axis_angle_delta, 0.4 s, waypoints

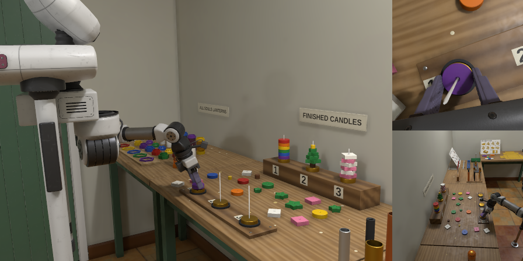R 607 159 48, 37 0 -93, 1 -100 0, 47. Base. Camera 161 -1128 483, 32 93 -17, 94 -33 -3

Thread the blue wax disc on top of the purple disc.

position: 0.0 0.0 -0.2; rotation: -0.47 -0.73 -0.50 0.4; gripper: 6.0
base: 0.0 0.0 0.0
